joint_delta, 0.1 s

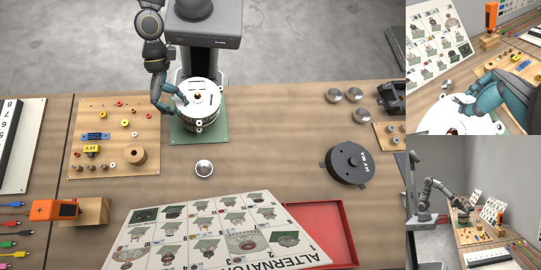R joints 11 12 0 122 62 20 0, 518 7 142, 26 70 -66, 67 -63 -40, 23, tips 13 10 105, 18 43 106, 4 48 105. Torso joints 571. Base. Camera 784 94 674, -35 -2 -94, -9 100 1

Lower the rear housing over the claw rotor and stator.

R508509506502521499477485t505517498i499494498m499491496 B500500500
